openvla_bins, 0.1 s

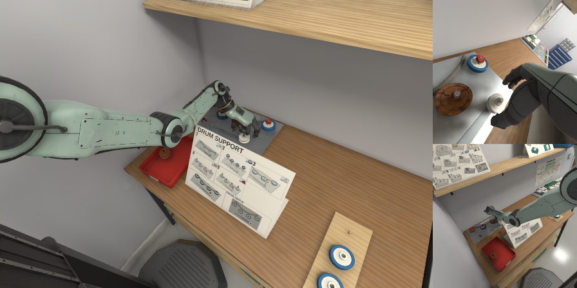R 139 -65 1051, 10 64 76, 91 25 -33, 88, tips 20 2 149, 31 109 150, 8 109 150, -13 48 80. Base. Camera 855, -10 -64 -76

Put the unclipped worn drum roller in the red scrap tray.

127 122 123 128 125 124 195 128 128 128 128 128 128 128 128 128 128 128 128 128 128 128
